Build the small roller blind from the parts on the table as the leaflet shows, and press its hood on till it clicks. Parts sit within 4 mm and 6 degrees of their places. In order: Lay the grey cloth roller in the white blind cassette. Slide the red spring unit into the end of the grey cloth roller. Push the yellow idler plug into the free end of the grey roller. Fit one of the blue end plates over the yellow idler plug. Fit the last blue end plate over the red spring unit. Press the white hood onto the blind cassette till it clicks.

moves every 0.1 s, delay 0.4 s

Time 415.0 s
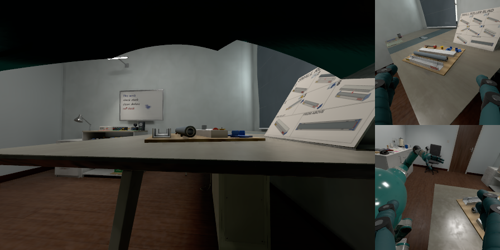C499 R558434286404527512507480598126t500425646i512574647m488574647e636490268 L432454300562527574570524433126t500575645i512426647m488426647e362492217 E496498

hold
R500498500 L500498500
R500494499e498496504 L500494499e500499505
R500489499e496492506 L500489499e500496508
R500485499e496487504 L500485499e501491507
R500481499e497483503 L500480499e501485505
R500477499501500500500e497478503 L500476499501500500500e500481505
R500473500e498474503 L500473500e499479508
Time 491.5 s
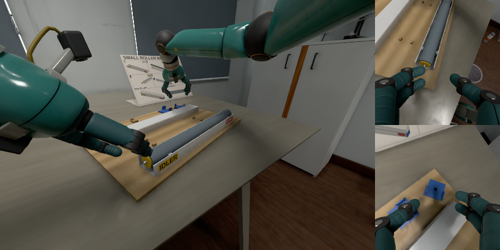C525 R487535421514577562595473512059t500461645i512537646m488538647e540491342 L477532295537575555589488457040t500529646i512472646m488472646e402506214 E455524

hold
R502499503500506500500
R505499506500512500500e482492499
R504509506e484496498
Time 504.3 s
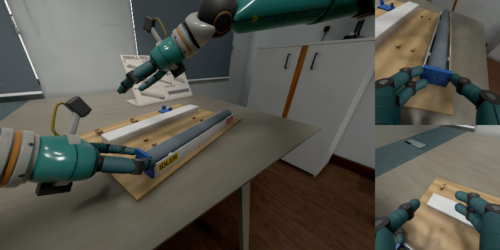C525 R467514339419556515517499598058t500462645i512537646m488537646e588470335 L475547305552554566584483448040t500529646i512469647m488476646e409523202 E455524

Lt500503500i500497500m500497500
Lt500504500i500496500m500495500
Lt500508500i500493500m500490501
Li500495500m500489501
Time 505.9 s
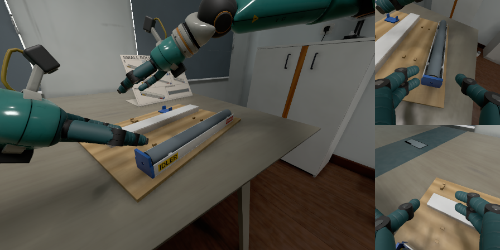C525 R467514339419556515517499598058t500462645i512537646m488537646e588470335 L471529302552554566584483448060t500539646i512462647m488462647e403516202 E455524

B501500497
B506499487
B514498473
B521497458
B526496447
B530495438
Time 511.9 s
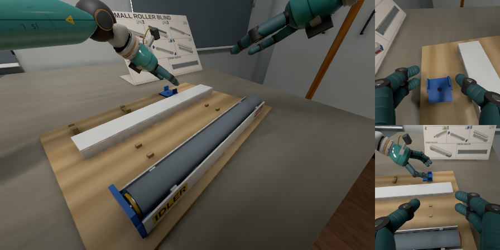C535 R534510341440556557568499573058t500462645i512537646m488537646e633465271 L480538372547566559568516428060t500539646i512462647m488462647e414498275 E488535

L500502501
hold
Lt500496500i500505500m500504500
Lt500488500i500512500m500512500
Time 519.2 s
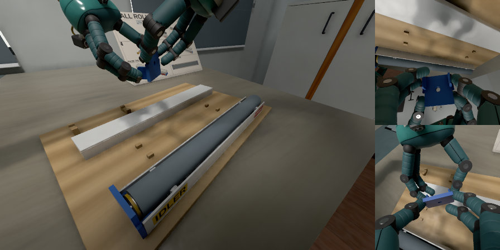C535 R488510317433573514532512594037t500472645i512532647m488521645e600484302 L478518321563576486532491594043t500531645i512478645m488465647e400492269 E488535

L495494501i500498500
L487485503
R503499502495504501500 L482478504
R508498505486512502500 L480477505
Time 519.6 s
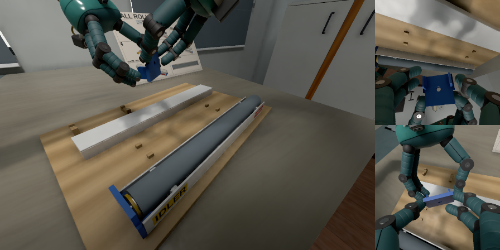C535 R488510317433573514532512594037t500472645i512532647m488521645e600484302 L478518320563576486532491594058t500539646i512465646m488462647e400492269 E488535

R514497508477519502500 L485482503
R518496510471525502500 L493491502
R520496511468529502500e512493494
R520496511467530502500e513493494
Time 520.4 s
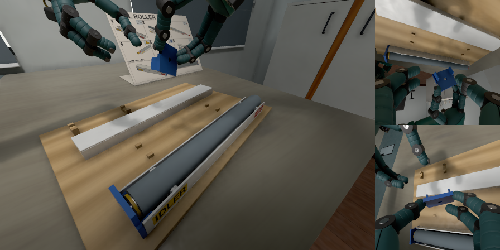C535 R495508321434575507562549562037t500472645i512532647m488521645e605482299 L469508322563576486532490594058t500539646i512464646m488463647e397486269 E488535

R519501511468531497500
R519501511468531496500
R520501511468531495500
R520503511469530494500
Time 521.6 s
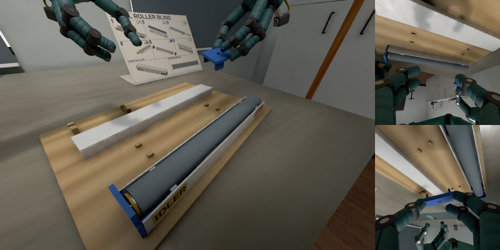C535 R523509336440578482521493402037t500472645i512532647m488521645e612473296 L469508322563576486532490594058t500539646i512464646m488463647e397486269 E488535

R520508511471531486500
R519509511471531485500
R518510511472531484500
R519511511473531484500
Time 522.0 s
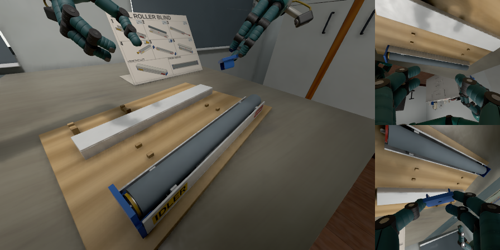C535 R530512341443578475477456413037t500472645i512532647m488521645e611472297 L469508322563576486532490594058t500539646i512464646m488463647e397486269 E488535

R520512511473531483500
R520513511473531482500
R520513511474531481500
R519513511474531480500
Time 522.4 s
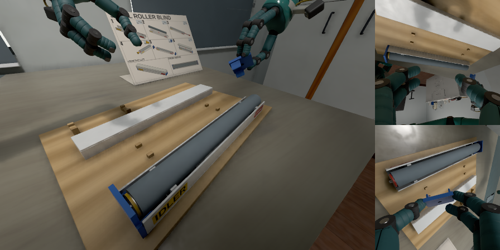C535 R539516345447578467433438460037t500472645i512532647m488521645e608471300 L469508322563576486532490594058t500539646i512464646m488463647e397486269 E488535

R519515511474531479500
R519516511475530478500
R516518509478526480500
R511522504484521484500
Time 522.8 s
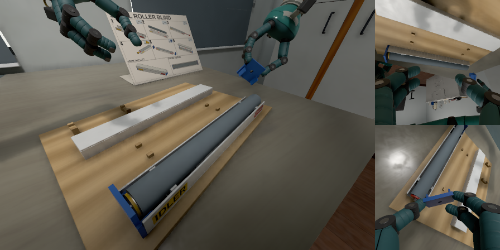C535 R549522351451577459413460529037t500472645i512532647m488521645e600471304 L469508322563576486532490594058t500539646i512464646m488463647e397486269 E488535

R505525499490513490500
R500525496496506496500
R497518496499501499500
R498508498
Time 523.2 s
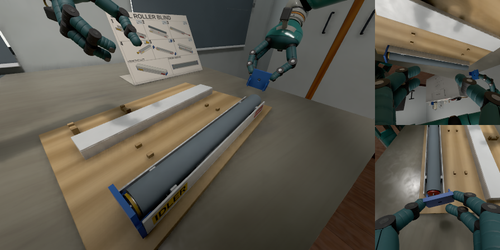C535 R556528355454575453426498568037t500472645i512532647m488521645e590474309 L469508322563576486532490594058t500539646i512464646m488463647e397486269 E488535

hold
hold
hold
R500500498500501500500
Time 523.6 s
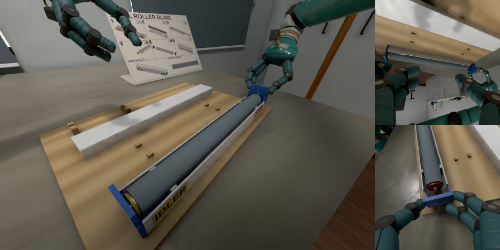C535 R557538354455575451436511576037t500472645i512532647m488521645e587479309 L469508322563576486532490594058t500539646i512464646m488463647e397486269 E488535

R500500496500502501500
R501501495
R500501495499501501500
R497501495
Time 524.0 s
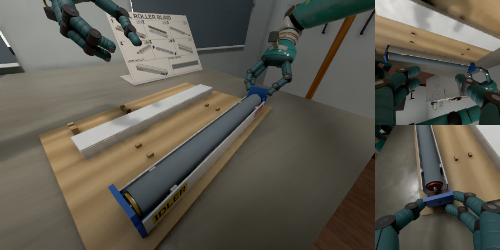C535 R556538353455575451436511576037t500472645i512532647m488521645e588479309 L469508322563576486532490594058t500539646i512464646m488463647e397486269 E488535

R495501494500501501500
R496501494
R497501496
R495501495
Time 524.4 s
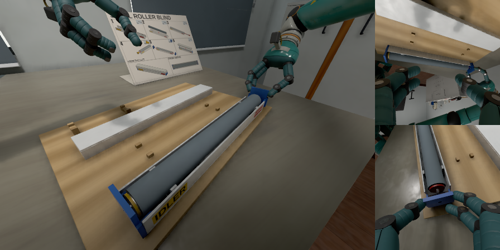C535 R556539351453574452437511577037t500472645i512532647m488521645e592479307 L469508322563576486532490594058t500539646i512464646m488463647e397486269 E488535

R495501494
R497500496
hold
hold
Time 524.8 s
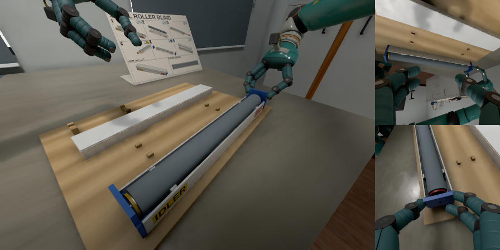C535 R554539349453574452437510577037t500472645i512532647m488521645e595479306 L469508322563576486532490594058t500539646i512464646m488463647e397486269 E488535

hold
R500500500499500501500
R500501500498500502500
R500501500497499502500
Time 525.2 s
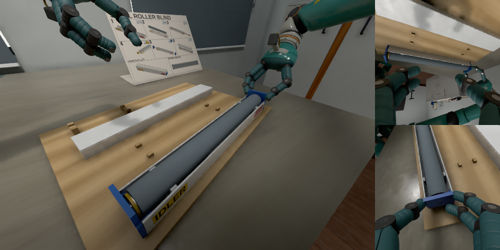C535 R553539348453574452437510577037t500472645i512532647m488521645e597478305 L469508322563576486532490594058t500539646i512464646m488463647e397486269 E488535

R500501500498499502500
R500501500499500501500
hold
Rt500508498i500485496
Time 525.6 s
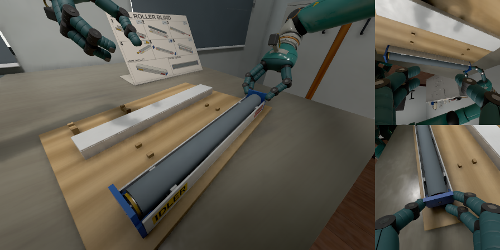C535 R553540348451572450437511577037t500472645i512532647m488521645e595480306 L469508322563576486532490594058t500539646i512464646m488463647e397486269 E488535

hold
Rt500506499i500489498
Rt500502500i500496500
Rt500499500i500501500m500501500
Rt500498500i500502500m500502500
Rt500497500i500503500m500504500
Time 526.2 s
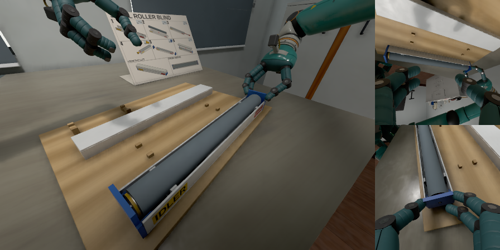C535 R553540348451571449437511577037t500472645i512532647m488521645e594480306 L469508322563576486532490594058t500539646i512464646m488463647e397486269 E488535

Rt500496500i500504500m500505500
Rt500491500i500508500m500514501
Ri500505500
Ri500501499m500510501
Rm500505501
R501497501
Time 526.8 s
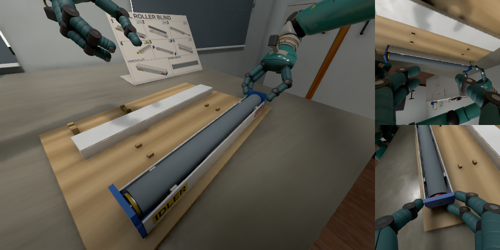C535 R553540348451571449437511577049t500466646i512537647m488527645e594480306 L469508322563576486532490594058t500539646i512464646m488463647e397486269 E488535

R504481504
R507465508m500501500
R507457508
R505459506
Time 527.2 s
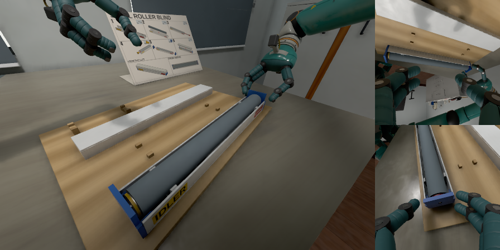C535 R553539348451571449437511577060t500461646i512538646m488537647e594480306 L469508322563576486532490594058t500539646i512464646m488463647e397486269 E488535

R503474503
hold
R500500500
hold
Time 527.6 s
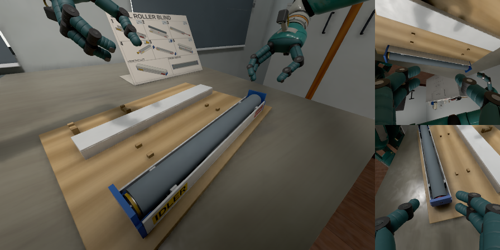C535 R556525350451571450437511577060t500461646i512538646m488538647e595474307 L469508322563576486532490594058t500539646i512464646m488463647e397486269 E488535

B499500501
B498501510
B495501527
B492502545
L499500499 B490503556
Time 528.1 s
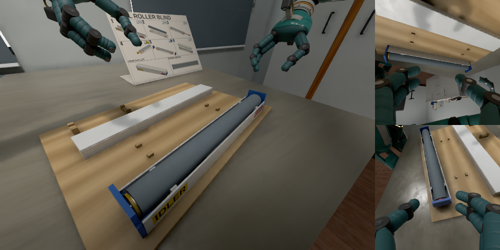C535 R556521351451571449437511577060t500461646i512538646m488538647e595471307 L469508322563576486532491594058t500539646i512464646m488463647e397486269 E488535

B489503560
B490503556
B492502545
B495501529
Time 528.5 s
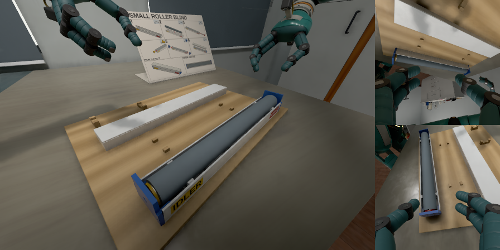C535 R556521351450570449437511577060t500461646i512538646m488538647e595471307 L469508322563576486532491594058t500539646i512464646m488463647e397486269 E488535

B498501512
hold
hold
hold
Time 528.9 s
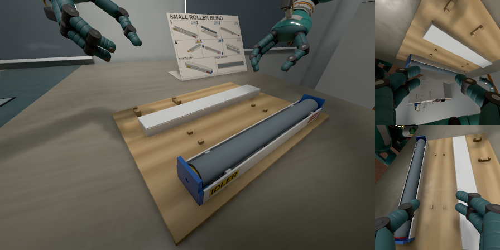C535 R556521351451571449437511577060t500461646i512538646m488538647e596471306 L469508322564576486532490594058t500539646i512464646m488463647e398486271 E488535

hold
R497502502501500501500t500499500i500501500m500501500 L501501500502501500500i500499500m500499500
R480511511507499507500t500494500i500506500m500506500 L504504501509508500500t500507500i500492500m500493500
R464522520513498512500 L507508501518517501500
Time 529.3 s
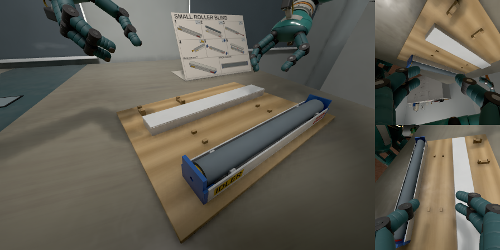C535 R556521351451571449437511577060t500461646i512538646m488538647e595471307 L469508322563576486532490594058t500539646i512464646m488463647e397486269 E488535

R463530519513499511500 L511512502525525502500
R472532512510500508500 L513515502530530502500
R486521506506500504500 L514515503531532503500
R496507502 L514515503531533505500
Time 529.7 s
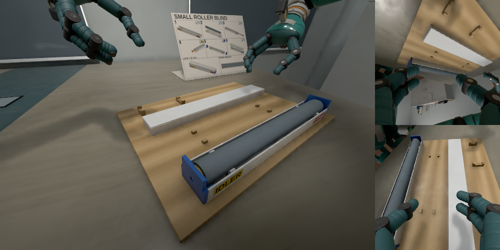C535 R548525356445570455435497576068t500457646i512542646m488542647e591474308 L470510323561578489544478587068t500543646i512458647m488458647e397487269 E488535

L515515502530534506500
L514515502528534507500
L514515503527535508500
L514515503526535509500
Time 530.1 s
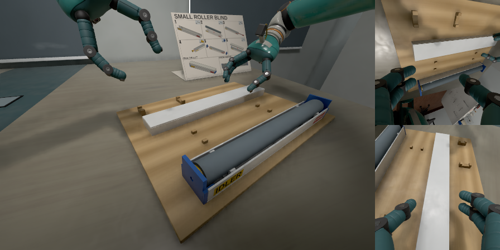C535 R540534359440570462435485575071t500455646i512544646m488544647e587480309 L475515324554584497575454548072t500545646i512456646m488456647e400489270 E488535

L514516502525536511500
L514516502524536512500
L514516503523536513500
L512517502520534512500
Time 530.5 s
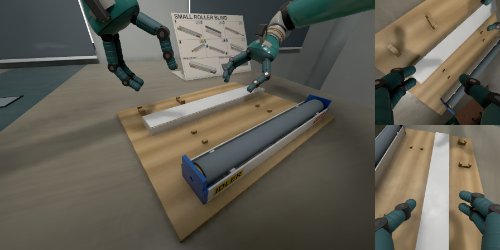C535 R540534359440570462435485575071t500455646i512544646m488544647e587480309 L482523326543590509588461475072t500545646i512456646m488456647e404489273 E488535

L509520502513523508500
L505522501505510504500
L502515501
hold
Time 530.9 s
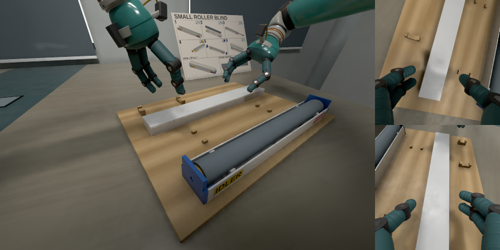C535 R540534359440570462435485575071t500455646i512544646m488544647e587480309 L488531327532593519565493424072t500545646i512456646m488456647e408488276 E488535

L500500500501500500500
hold
hold
R498512498 L498500496
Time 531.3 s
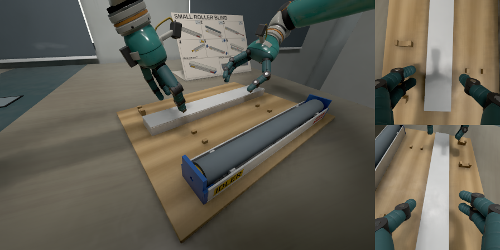C535 R540534359440570462435485575071t500455646i512544646m488544647e587480309 L489537328530593520558499418072t500545646i512456646m488456647e410490276 E488535

R497523496 L497502493
R497523496 L499512495
R498516498t500504500i500496500m500496500 L501522499
R499509499t500512500i500488500m500488500 L502523502
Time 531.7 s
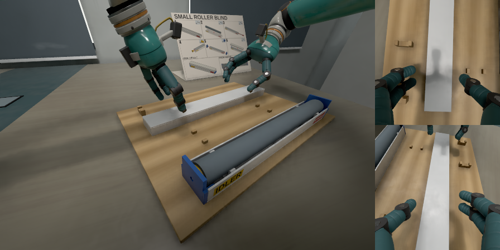C535 R540536359440570462436485575072t500455646i512544646m488544647e587481309 L489537327530593521557500418072t500545646i512456646m488456647e409491275 E488535

Rt500512500i500488500m500488500 L502517502
Rt500511500i500489500m500489500 L501508500
Rt500503499i500498500m500498499 L500503500
Rt500510497i500495499m500492498
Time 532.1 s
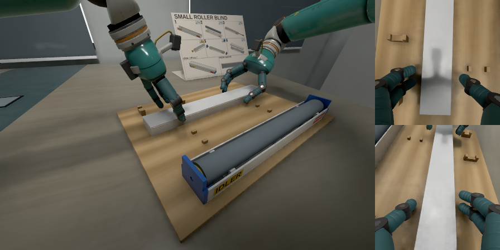C535 R539543358440570462435485575068t500457646i512542646m488542647e586484308 L489543326530593521557500418072t500545646i512456646m488456647e409493274 E488535

Rt500518494i500489497m500485496 L500500500t500496500i500504500m500504500
Rt500519495i500487497m500484497 Lt500489500i500512500m500512500
Rt500521494i500483496m500480496 Lt500489500i500512500
Lt500488500i500512500m500512500
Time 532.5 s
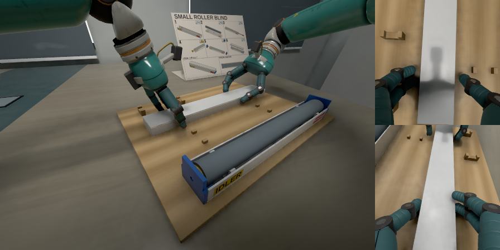C535 R539544358440570462435485575050t500466645i512532646m488535646e585484308 L489547326530593521557500418072t500545646i512456646m488456647e410495274 E488535

Rt500521494i500483496 Lt500496499i500502500m500502499
Rt500521494i500496500m500476494 Lt500489497i500507498m500507498
Ri500501501m500475494 Lt500481495i500513497m500513497
Lt500480495i500515497m500515497
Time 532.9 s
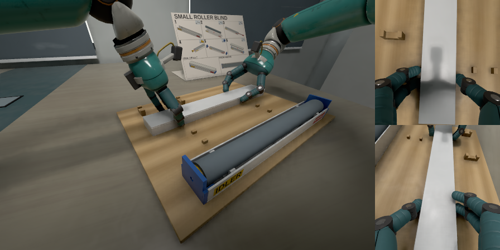C535 R539544358440570462436485575043t500469645i512523644m488535647e585484308 L489546326530593521557500418053t500536646i512466647m488466647e410495274 E488535

Rt500518495i500503501m500480496 Lt500477494i500519496m500518496
Rt500517496m500480496
Rt500515496i500503502m500480496 Lm500518496
Rm500476494
Rt500514496i500503502m500478495
Rt500513496m500479495
Ri500504502m500480496
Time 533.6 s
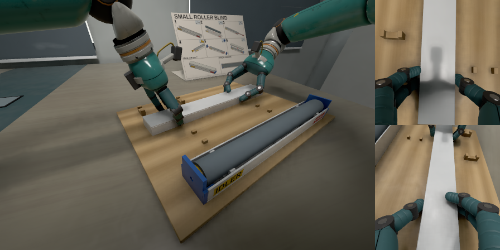C535 R539543358440570462436485575041t500471645i512521644m488537647e586484308 L489547326530593521558500418050t500534645i512467646m488467646e410495274 E488535

R500498500i500505502m500479496 L500498500
R500489500m500478495 L500489500
R500477500 L500478499
R502470498t500512497m500479495 L502470497
R505469493 L505469492
R511476485 L510476483
R517484475i500506502m500478495 L516485474
R523492467 L521493466
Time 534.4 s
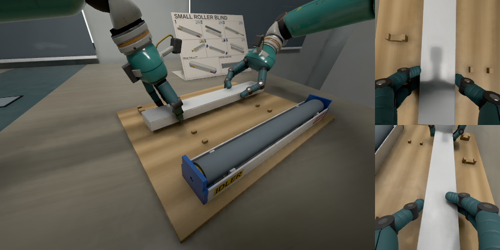C535 R539537357440570462436485575041t500471645i512521644m488537647e590480308 L489540326530593521558500418050t500534645i512467646m488467646e409491275 E488535

R527497463 L524497462
R528499462 L525500460
R528499463 L525500461e519509505
R524499468 L521499466e519509504
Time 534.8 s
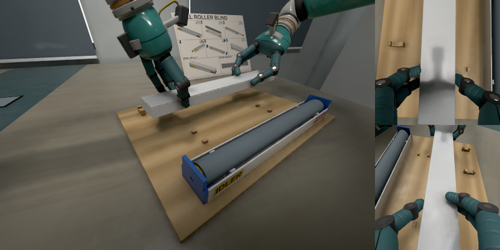C535 R545528349440570462435485575041t500471645i512521644m488537647e607474300 L495531318530593521558500418050t500534645i512467646m488467646e411489277 E488535

R519499474 L516500473
R512499486 L508500484
hold
L499501500499500501500
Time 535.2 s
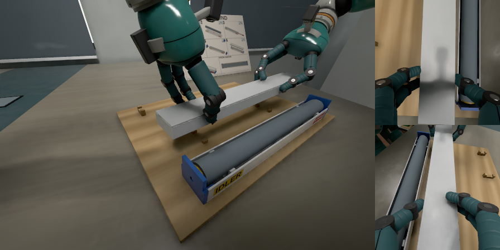C535 R556527333440570462435485575042t500471645i512521645m488537647e622468287 L507530301530593521558500418050t500534645i512467646m488467646e418492279 E488535

hold
hold
R506503494497501498500m500477494 L501502494497502499500
R509506487494502497500 L504504488494502497500
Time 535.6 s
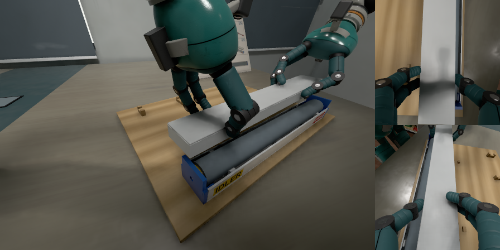C535 R560527327439570462435485575042t500471645i512522645m488537647e625466284 L510530296530593521558500418050t500534645i512467646m488467646e420493279 E488535

R510506486493502496500 L505505487492502496500
R508505490493501495500m500479495 L504504489493501496500
R504504495496500495500 L501505493496500496500
R502503500 L499507498
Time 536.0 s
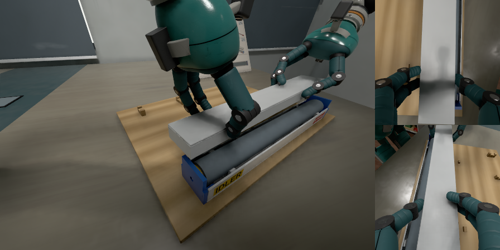C535 R561528325440569460436489576042t500470645i512523645m488537647e625466283 L511531294531593518557497418050t500534645i512467646m488467646e421495279 E488535

R505502503 L501505502
R507502505 L504502504
R506503505 L503501503
R504504503500500500500 L501501501499500501500
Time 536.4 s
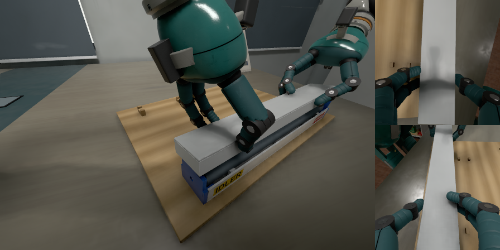C535 R563530320444569455436498577042t500470645i512523645m488537647e626466283 L513533290537592511556487418050t500534645i512467646m488467646e420497277 E488535

R504504500 L501502498
R506502497501500501500 L502502495501501502500
R506504496507500505500 L502504494507501505500
R505507497513501508500 L502506495512500509500
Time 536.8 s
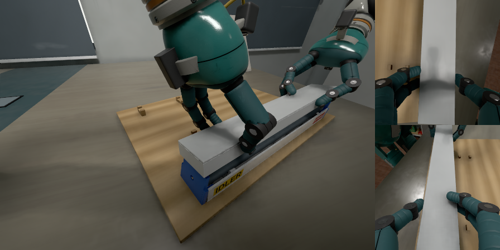C535 R564531321444569455436498577042t500470645i512523645m488537647e625466283 L514534291537592511556487418050t500534645i512467646m488467646e421498277 E488535

R505506498510501506500 L501505497509500507500
R504502500504500502500
L499502500
R502501502
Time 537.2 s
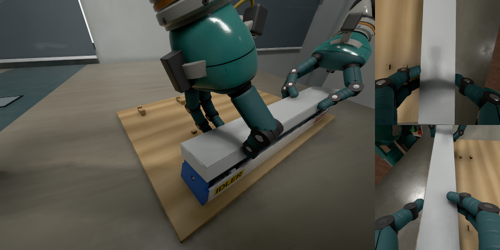C535 R565532320441569457436493577043t500470645i512523645m488537647e627466281 L515534290534593514556492418050t500534645i512467646m488467646e423497278 E488535

hold
R503504501 L499504500
R502507501 L499507500
R502509502 L499509500
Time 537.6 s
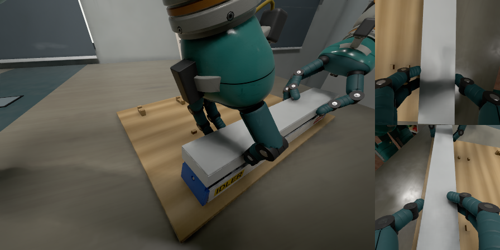C535 R566533319437569463437483576043t500471645i512523645m488537647e629464278 L516536289528593522557502418050t500534645i512467646m488467646e427496280 E488535

R503508502 L499508500
R503507502 L499508500
R503507502m500477494 L500507500
R503509502 L499508500
